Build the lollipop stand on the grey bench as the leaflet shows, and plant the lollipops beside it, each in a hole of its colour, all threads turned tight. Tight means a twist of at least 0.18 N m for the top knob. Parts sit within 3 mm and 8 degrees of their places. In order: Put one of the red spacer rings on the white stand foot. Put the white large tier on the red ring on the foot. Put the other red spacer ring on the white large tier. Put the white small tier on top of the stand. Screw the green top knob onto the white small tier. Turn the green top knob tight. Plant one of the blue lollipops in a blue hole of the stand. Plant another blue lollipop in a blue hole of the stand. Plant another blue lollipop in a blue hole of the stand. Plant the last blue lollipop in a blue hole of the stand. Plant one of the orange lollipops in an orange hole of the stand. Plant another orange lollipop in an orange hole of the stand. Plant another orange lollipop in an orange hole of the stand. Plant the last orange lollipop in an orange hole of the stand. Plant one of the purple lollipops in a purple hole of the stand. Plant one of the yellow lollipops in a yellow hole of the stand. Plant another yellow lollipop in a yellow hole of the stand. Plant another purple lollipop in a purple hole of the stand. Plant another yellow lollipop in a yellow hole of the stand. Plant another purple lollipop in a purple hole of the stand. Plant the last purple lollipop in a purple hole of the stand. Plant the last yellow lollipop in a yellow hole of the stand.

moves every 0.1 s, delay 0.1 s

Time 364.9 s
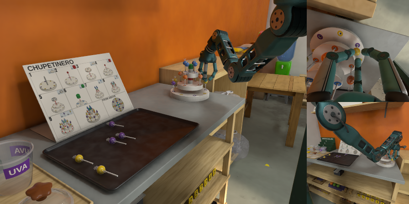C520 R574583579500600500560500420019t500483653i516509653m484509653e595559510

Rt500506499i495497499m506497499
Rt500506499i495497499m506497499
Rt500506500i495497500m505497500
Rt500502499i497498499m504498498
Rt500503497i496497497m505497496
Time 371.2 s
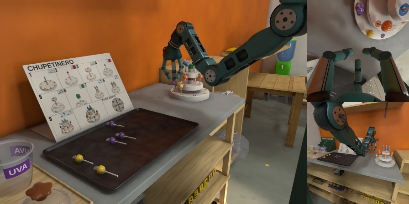C520 R524572545508600505587495451028t500478652i520511652m480511652e566559496

R463503462497480501500
R464504462496481502500
R464505462496481502500
R464505462497481502500
R464505461497481502500
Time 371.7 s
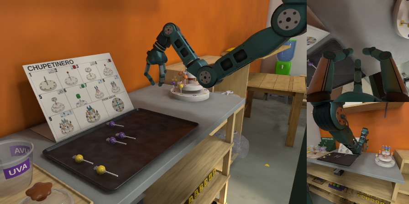C520 R502574522504600501600496492029t500478652i520511652m480511652e558558489

R464505461497482502500
R464504461498482503500
R465504461498481503500
R465504461497481503500
R465504461497481504500
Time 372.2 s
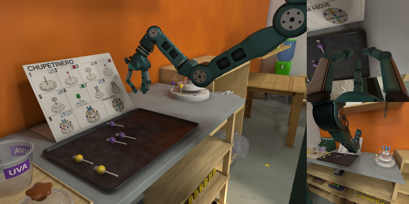C520 R483577501501600498596500527029t500478652i520511652m480511652e549555480

R466505461498481504500
R467506460498481504500
R467508460498480505500
R469513462498478506500
R473518465498477506500
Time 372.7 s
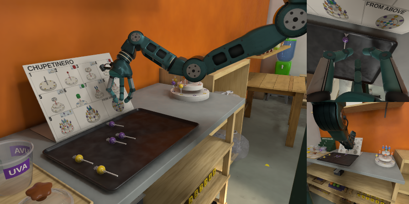C520 R464581479496600493580507560029t500477652i520511652m480511652e540548472

R482519477498483504500
R493516491
R499512500
R501508501
R501504501
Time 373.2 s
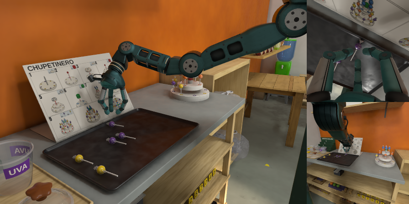C520 R458589471493599490566512574029t500477652i520511652m480511652e536542469

R500503501
hold
hold
R501499500
hold
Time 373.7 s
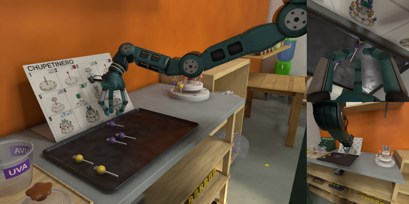C520 R458590471493599490566512574029t500477652i520511652m480511652e536543469

hold
R499512498
R499523497
R499525496
R498520497
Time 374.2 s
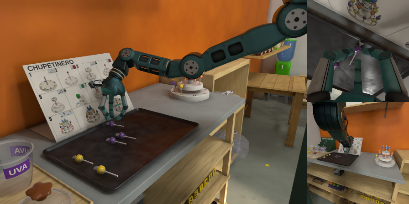C520 R458595470493599490566512574029t500477652i520511652m480511652e536544469

R499514498
R500508499
R500504500
hold
hold
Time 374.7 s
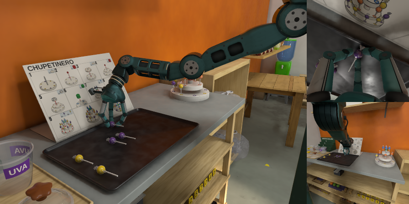C520 R457602469493599490566512574029t500477652i520511652m480511652e536544468

Rt500503500i498499500m502499500
R500500500t500505500i493496500m507496500
Rt500505500i496498500m508495500
Rt500505500i495497500m504498500
Rt500501499i498499499
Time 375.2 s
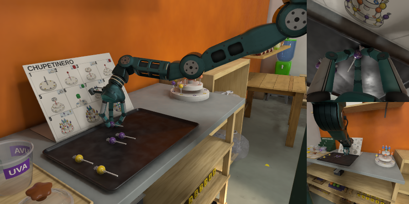C520 R457602469493599490566512574020t500481653i517510653m485509653e536544468

Rt500505498i493496497m505497497
Rt500508496i490494494m509495495
Rt500507497i491495496m508495496
hold
hold
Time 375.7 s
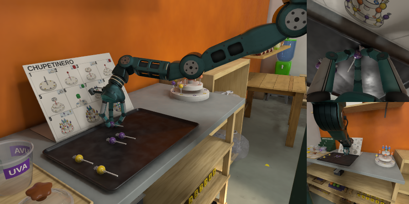C520 R457602469493599490566512574019t500482653i515509653m485508652e536544468

R501483501501499501500
R504468503501499503500
R513470509503500507500
R522481515504500509500t500508497i490494495m509495496
R528487520505500511500t500509496i489493494m510494495
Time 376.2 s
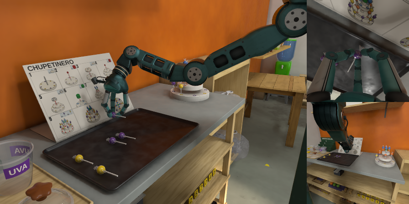C520 R461591472485599493565514575019t500482653i515509653m486508652e540550468

R534489526506500513500m510494494
R540491531506500514500i489493494
R543493534506500513500
R544494535506501512500m510494495
R544495535506501512500
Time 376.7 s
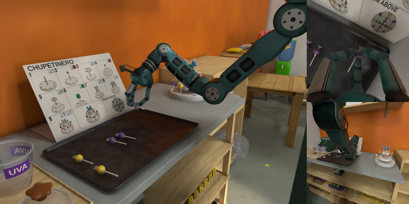C520 R480586487462592504560522577018t500482652i515509652m486508652e559569471

R544496534507501511500
R544496534507501510500
R544495533507501510500
R544495533507502509500
R545495532508502509500
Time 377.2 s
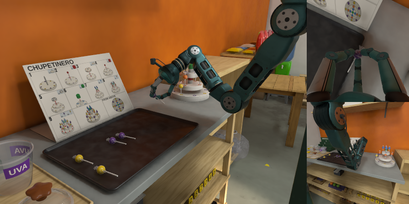C520 R503582505444581516557524578018t500482652i515509652m486508652e580580473

R545495532508503509500
R545495531508503509500
R545494530509504509500
R545493530509504508500
R545494530510505508500
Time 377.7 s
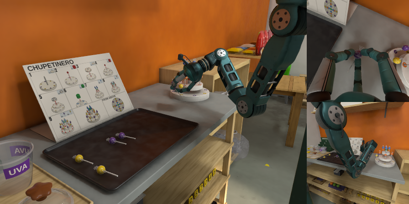C520 R527579522432566531557522579018t500482652i515509652m486508652e596585471

R545494531510506508500
R544494531510506508500
R543494532510506508500
R542495533511507508500
R541496534511508509500
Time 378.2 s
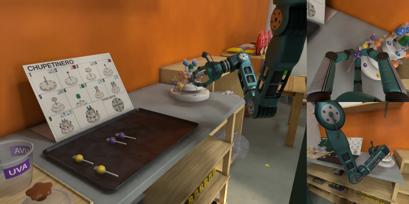C520 R551575540427547549562517577018t500482652i515509652m486508652e606586470

R539497536512508509500
R537498539513508509500
R533501542513508510500
R529504544514508512500
R522509546517509514500
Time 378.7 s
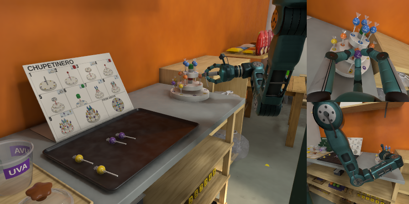C520 R571573561428520567570513571018t500482652i515509652m486508652e613585473

R514514545518510515500
R506517532515509513500
R501517518510507509500t500509496i490493494m509493495
R499513507i490492494m509493495
R499508501501501501500i490493494m509493495
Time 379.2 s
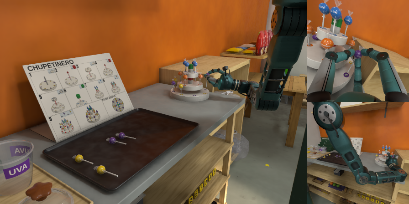C520 R576579578437487577576512564018t500482652i515509652m486508652e615582481

Ri490493495m509493495
Ri490492495m509493495
Ri490492495m509493495
Ri490492494m509493495
Ri490492494m509493495
R500501500i490492494m509493495
Ri490492495m509493495
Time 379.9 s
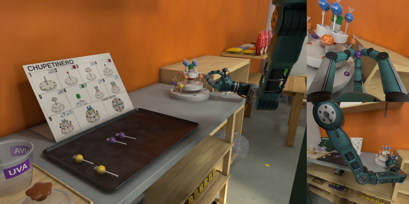C520 R576581579438486577577512563018t500482652i515509652m486508652e614582481

Ri490492495m509493495
Ri490492494m509493495
R500502500i490492494m509493495
R500504500i490492494m509493495
R500505500i490492494m509493495
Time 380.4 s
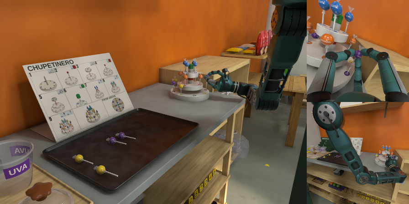C520 R576582579438486577577512563018t500482652i515509652m486508652e614582481

R500505500i490492494m509493495
R500506499i490492494m509493495
R500506499i490492494m509493495
R499506500i490492494m509493495
R499505500t500508496i492493495m507494496
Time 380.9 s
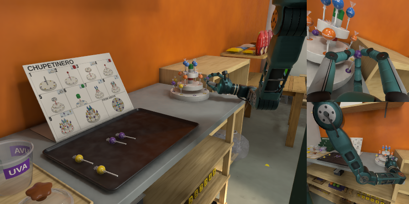C520 R576585579438486577577512563018t500482652i515509652m486508652e615582481

R500505499t500507497i494494497m505495497
Ri494494497m505495497
R500501500i493494497m506495497
Ri493494496m506495497
Ri493494496m506495497
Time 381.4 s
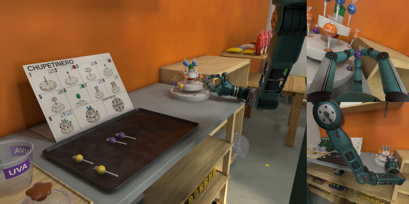C520 R576587578438486577577512563019t500482652i515509653m485508652e615581482

Rt500505498i495496498m504496498
Rt500501499i499499499m501499499
Rt500499500i501500500m499500500
Rt500499500i501501500m499501500
Rt500498500i502501500m498501500
Rt500498500i502501500m498501500
Rt500497500i503501500m498501500
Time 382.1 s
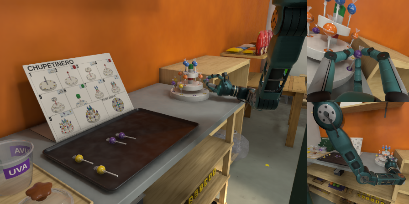C520 R576587579438486577577512563022t500480653i517510653m484509652e615581482

Rt500499500m498501500
hold
hold
R500501499
R502504498497500498500m499500500
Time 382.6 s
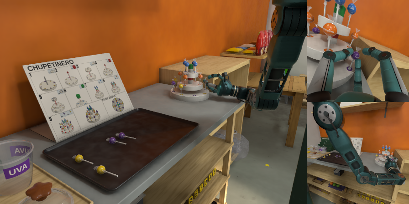C520 R576587578438486577577512563028t500478653i519511653m481511652e615581482

R504506496494501496500t500497500i502501500m497502500
R507502491491502496500i503502500
R510497486486503498500t500497500
R511491488477506500500
R509486492470509500500
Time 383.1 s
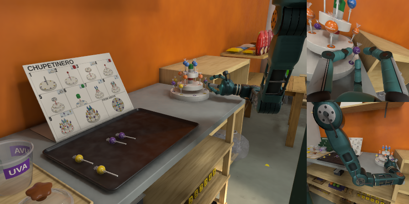C520 R579588575440500580579517559033t500475653i522513653m479512652e614584475

R505485497468510500500
R502486501467512500500
R498487503467513499500
R495488504467515497500
R493489503468517496500
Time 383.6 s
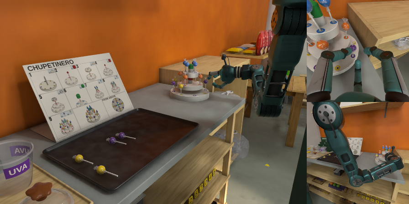C520 R582583573454543578587540528035t500474653i523513653m478513652e613585473

R492489503470520496500
R491490503471522497500
R491491504472524498500
R491493507473525499500
R490495510473525499500
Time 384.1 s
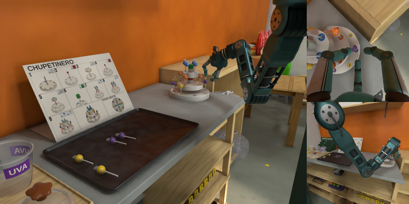C520 R578578575484586548588534468035t500474653i523513653m478513652e606577491

R489499512473524498500
R490503511474522498500
R494508507479519498500
R497512504486514499500
R499511501493507500500
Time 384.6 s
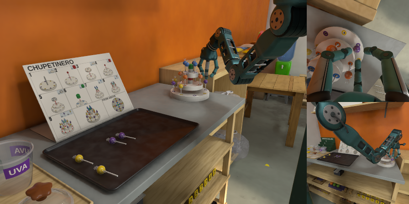C520 R574579579500600506566505425035t500474653i523513653m478513652e596560509

R500507500t500504500i496498500m503498500
R500504500501500500500t500505500i495497500m504498500
Rt500505500i495497500m504498500
Rt500505500i495497500m504497500
Rt500505500i495497500m504497500
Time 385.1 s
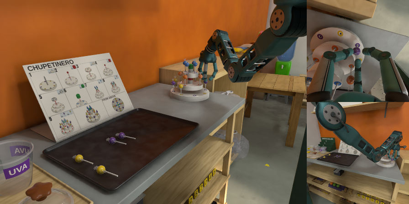C520 R574583579500600500561500420026t500479653i519511653m481511653e596559510

Rt500505500i495497500m504497500
Rt500505500i494497500m505497500
Rt500505500i494497499m505497500
Rt500505500i494497499m505497500
Rt500505500i495497500m505497500
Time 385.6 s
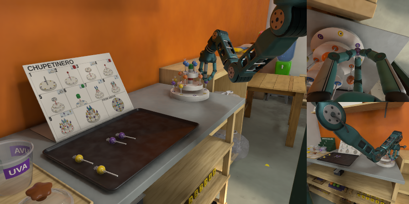C520 R574583579500600500561500420012t500486653i512507653m487508653e596559510

Ri499500500m505497500
Rt500503498i496498497m504498497
Rt500504497i495497496m505497496
hold
Rt500503498
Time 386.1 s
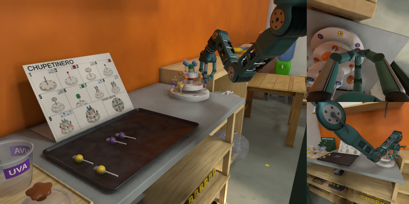C520 R574582579500600500561500420005t500489653i509505652m490506653e596559510

Ri496498498
hold
R499497500
R499486500
R499475505499501501500
R495472521496503503500
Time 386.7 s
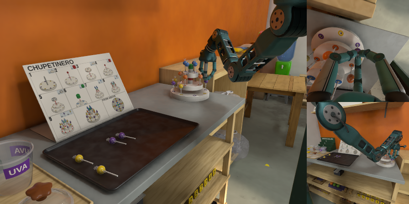C520 R574580579500600500561500420005t500489652i509505652m490506653e595558511

R490476537494505505500
R484483542496505505500
R480489538498504504500
R469494527499504504500
R457499515501504503500
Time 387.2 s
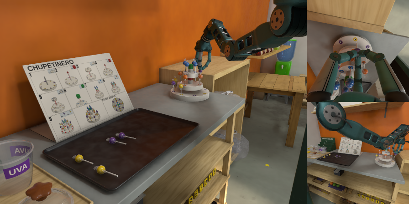C520 R567569596493599493555498417005t500489652i509505652m490506652e593534524

R458506506502504501500
R469511500502504501500
R484512499501503501500
R495509500
R499505500
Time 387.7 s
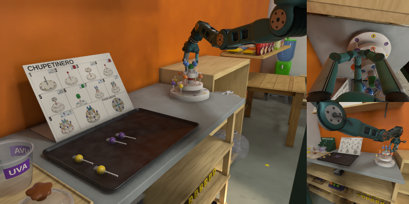C520 R550572599489599494549500413005t500489652i509505652m490506652e584525525

hold
R500501500
hold
hold
hold
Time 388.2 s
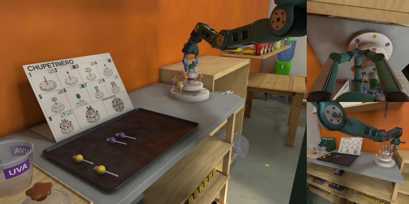C520 R550574599489599494549500413005t500489652i509505652m490506652e584526525

R500501500
R500503500
R501505500
R501506501
R501506501
R501505501
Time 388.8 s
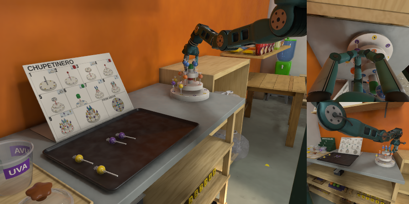C520 R550576600489599494549500413005t500489652i509505652m490506652e584526525

R500505500
R499505500
R499506500
R500506500
R500505500
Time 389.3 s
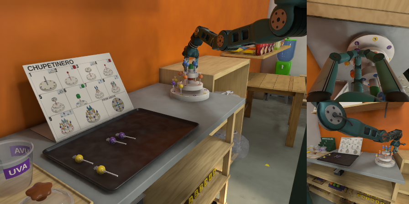C520 R550579600489599494549500413005t500489652i509505652m490506652e584526525

R499505500
hold
hold
hold
R500500499
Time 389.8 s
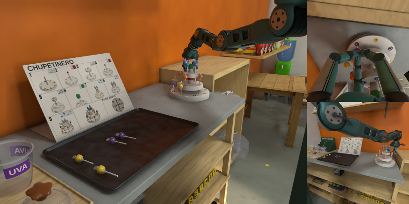C520 R550581600489599494549500413005t500489652i509505652m490506652e584526525

Rt500502499i497498498m503498498
Rt500501500i499499500m501500500
R500500500t500499500i501500500m499500500
Rt500498500i502501500m499501500
Rt500498500i502501500m498501500
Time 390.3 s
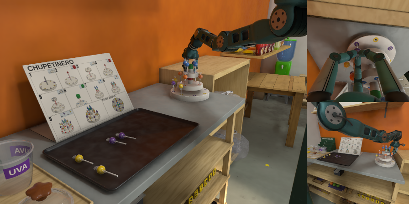C520 R550581600489599494549500413007t500488652i509505652m489506653e584527525

Rt500497500i503502500m497501500
Rt500494500i506503500m495503500
Rt500495500
hold
hold
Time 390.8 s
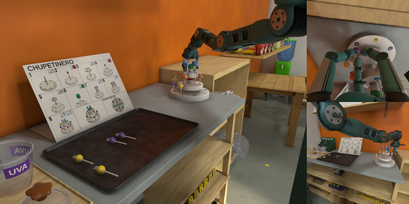C520 R550581600489599494549500413018t500482652i514508652m485509653e584527525

R499497500t500497500i503502500m497502500
R497485502501500500500t500496500i504502500m496502500
R491472502502498500500
R477466497504494500500
R464469490504491499500
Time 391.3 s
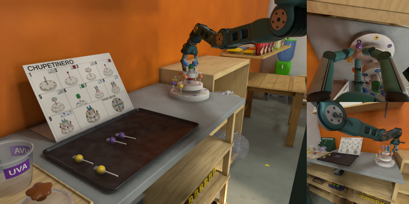C520 R547573600489599496551502414028t500478652i519511652m481511653e583524525

R458476479503488498500
R459482470502487498500
R462490462500486498500
R465493458499486498500
R468497455499487498500
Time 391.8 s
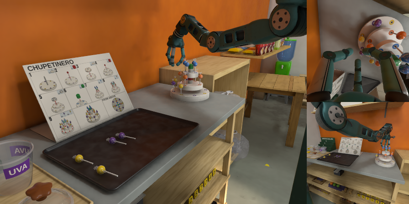C520 R526562586493600498570504428028t500477652i519511652m480511653e572527520

R470499454498487497500
R473501452498487497500
R474501451498488498500
R476503450498488498500
R478503450498488497500
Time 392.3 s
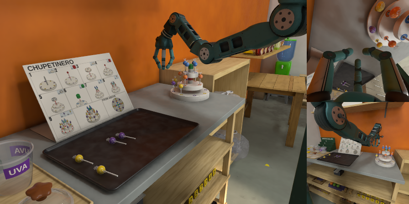C520 R512562562498600496583500445028t500477652i519511652m480511653e562538509

R479504449498488497500
R480504449498488498500
R481504449498488498500
R481504449498488498500
R482505449499488498500
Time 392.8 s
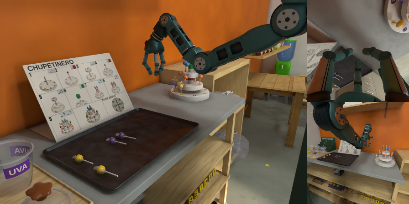C520 R500564532504600494594494467028t500477652i519511652m480511653e554546497

R482505448499488498500
R482505448499488498500
R483505448498488498500
R483505448498488499500
R483505448499488500500
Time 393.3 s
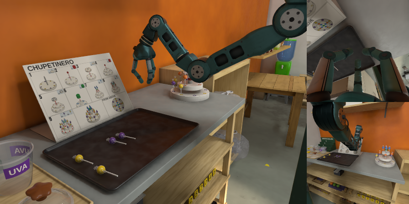C520 R491567504509599494599491490028t500477652i519511652m480511653e547551482

R483505448499488500500
R483504447499488500500
R483504447499489500500
R484504448499489501500
R484505448499489501500
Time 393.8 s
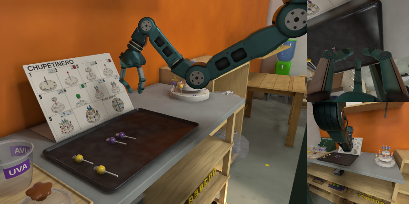C520 R481569475510599495599491511028t500477652i519511652m480511653e542553467

R485505448499488501500
R485504447499488502500
R486504447499489502500
R486505447500489502500
R487505447500488502500
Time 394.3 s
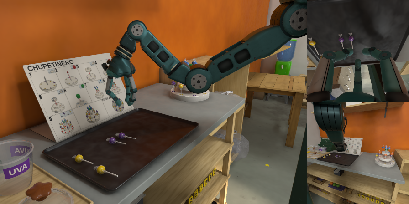C520 R473572447509600496594493533028t500477652i519511652m480511653e538552452

R489506447500488503500
R490507447499488503500
R490507447499488503500
R490508447500487503500
R492511447500486503500
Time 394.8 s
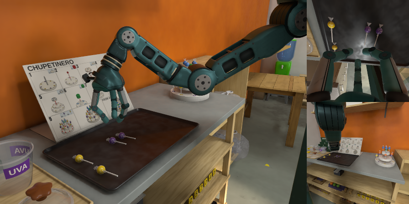C520 R467576418505600498584497553028t500477652i519511652m480511653e536550438

R492514448500485504500
R492518450501484504500
R493522456501484503500
R496521475500490502500
R498517493
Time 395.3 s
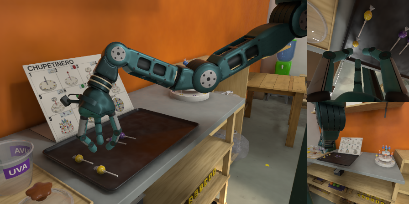C520 R463585392501600501566499575028t500477652i519511652m480511653e536543424

R500511501
R500507502
hold
hold
hold
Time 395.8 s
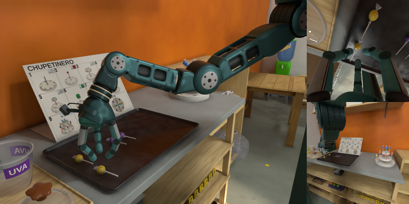C520 R463590392500600500566500575028t500477652i519511652m480511653e536544424

hold
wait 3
R500501500
hold
hold
hold
